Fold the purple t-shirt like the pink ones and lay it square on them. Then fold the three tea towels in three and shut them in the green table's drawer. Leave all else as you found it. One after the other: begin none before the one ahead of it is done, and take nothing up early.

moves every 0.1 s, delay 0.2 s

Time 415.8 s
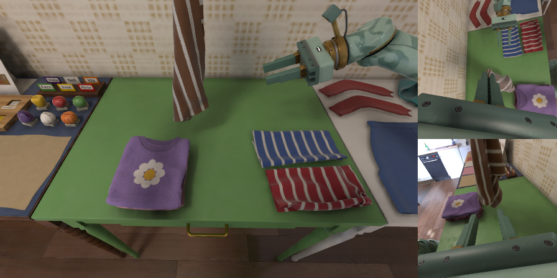C550 R534565356407537506505494600037e614542286 L491504361552581525478542412002e429493291 E500550

R496506499500501500500 L500500503508508511500
R496506499 L501500503508508512500
R496506498500501500500 L501500502508508512500
R495505498 L501500502507508512500
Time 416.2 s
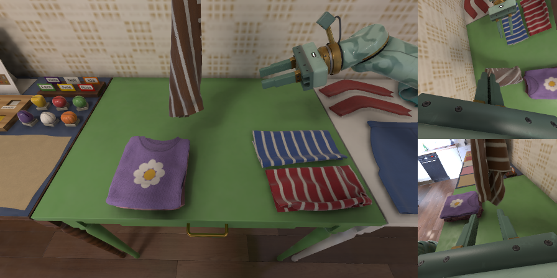C550 R532568356407537507506495600037e614543286 L491504362541586530461547421002e435490290 E500550

R495505499500501500500 L500499502507508511500
R496506499 L501500502506509511500
R496506499499501500500 L501500502506509511500
R495506499 L501500503506509512500
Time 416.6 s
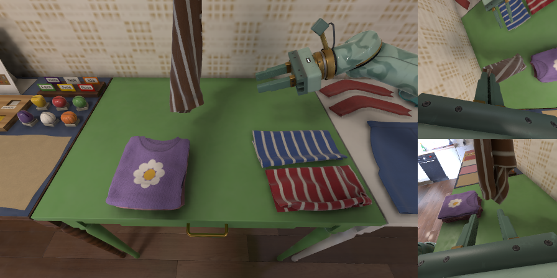C550 R530571355407537508507495600037e613545286 L491505364530589535443546432002e441489289 E500550

R495505499500501500500 L500500502505509512500
R495505499500502501500 L500500502505509511500
R495506499e500500500 L500500502505509511500
R494506498500501500500e499500501 L501500502504509511500
